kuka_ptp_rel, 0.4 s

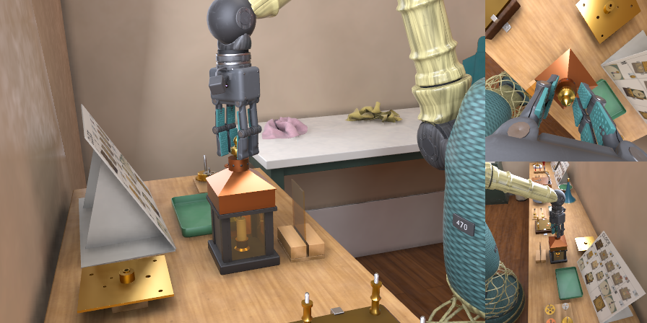R joints 167 5 17 107 -9 -62 166, 638 -102 234, 0 1 -100, 57 -82 -1, 38. Torso joints 416. Camera 846 747 462, -24 -93 -28, -97 26 -4

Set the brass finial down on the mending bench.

PTP_REL {A1 0.05, A2 -0.12, A3 -0.09, A4 0.08, A5 0.21, A6 0.04, A7 0.35}
GRIP(0.0)
